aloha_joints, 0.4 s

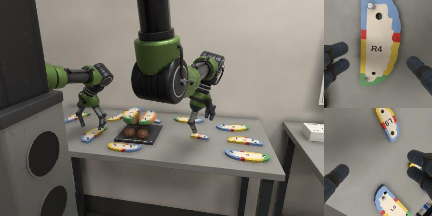R joints 17 2 93 13 -111 17, 491 -320 107, 38 -8 -92, 76 -54 36, 73, tips 0 -46 145, 12 44 147, -12 45 147. L joints -17 10 72 -38 -92 -75, 507 159 51, 0 -1 -100, 7 100 -1, 72, tips 0 45 145, 12 -44 146, -12 -44 147. Torso joints 778. Base. Camera -372 -348 452, 93 20 -32, 21 -98 0
[-0.301, 0.180, 1.260, -0.671, -1.608, -1.308, 0.57, 0.000, 0.045, 0.145, 0.012, -0.044, 0.146, -0.012, -0.044, 0.147, 0.304, 0.035, 1.624, 0.231, -1.930, 0.291, 0.58, 0.000, -0.046, 0.145, 0.012, 0.044, 0.147, -0.012, 0.045, 0.147, 0.778, 0.000, 0.000, 0.000]

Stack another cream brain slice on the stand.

[-0.302, 0.181, 1.258, -0.671, -1.608, -1.307, 0.57, 0.000, 0.045, 0.145, 0.012, -0.044, 0.146, -0.012, -0.044, 0.147, 0.502, 0.186, 1.340, -0.221, -1.937, -0.329, 0.58, 0.000, -0.046, 0.145, 0.012, 0.044, 0.147, -0.012, 0.045, 0.147, 0.778, 0.000, 0.000, 0.000]
